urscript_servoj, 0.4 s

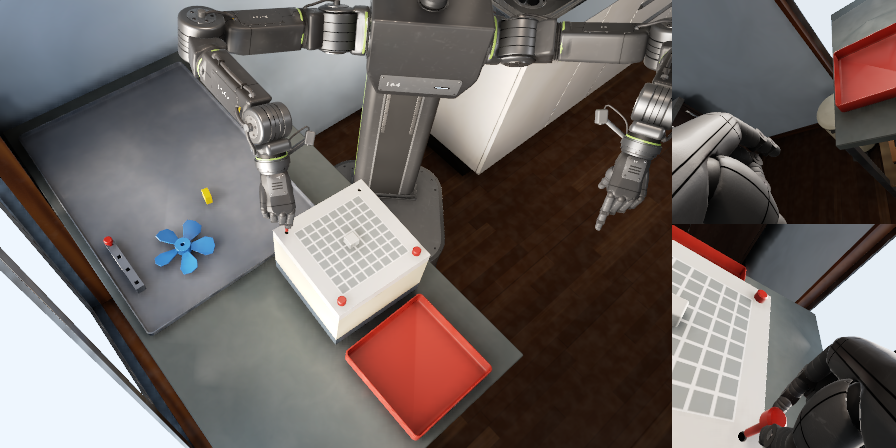R joints 120 67 -111 109 86 -60 30, 535 -280 213, 0 0 -100, 97 25 0, 4, tips 13 28 104, 13 51 104, 5 38 53, -8 35 47, -18 35 43. L joints 144 70 -124 107 99 -66 20, 503 320 289, 0 0 -100, -97 26 0, 61, tips 13 11 103, 13 -89 104, 5 -36 63, -8 -33 56, -18 -33 50. Torso joints 626. Base. Camera 1111 -197 1138, -53 1 -85, -5 100 5
servoj([2.0982, 1.1689, -1.9394, 1.8973, 1.4991, -1.0441, 0.5155]) # right
rq_move(243) # right
set_thumb([0.013, 0.028, 0.104]) # right
set_index([0.013, 0.051, 0.104]) # right
set_middle([0.005, 0.038, 0.053]) # right
set_ring([-0.008, 0.035, 0.047]) # right
set_little([-0.018, 0.035, 0.043]) # right
servoj([2.5094, 1.2263, -2.1702, 1.8640, 1.7216, -1.1592, 0.3438]) # left
rq_move(63) # left
set_thumb([0.013, 0.011, 0.103]) # left
set_index([0.013, -0.089, 0.104]) # left
set_middle([0.005, -0.036, 0.063]) # left
set_ring([-0.008, -0.033, 0.056]) # left
set_little([-0.018, -0.033, 0.050]) # left
set_torso([0.626])
set_base([0.000, 0.000, 0.0000])

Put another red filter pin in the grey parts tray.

servoj([2.1348, 1.1911, -1.9155, 1.8539, 1.5323, -1.1099, 0.4797]) # right
rq_move(255) # right
set_thumb([0.015, 0.049, 0.094]) # right
set_index([0.017, 0.031, 0.095]) # right
servoj([2.5103, 1.2269, -2.1700, 1.8649, 1.7213, -1.1597, 0.3444]) # left
set_thumb([0.013, 0.010, 0.103]) # left
set_ring([-0.009, -0.033, 0.055]) # left
set_little([-0.018, -0.033, 0.051]) # left
set_base([0.000, 0.000, 0.0002])
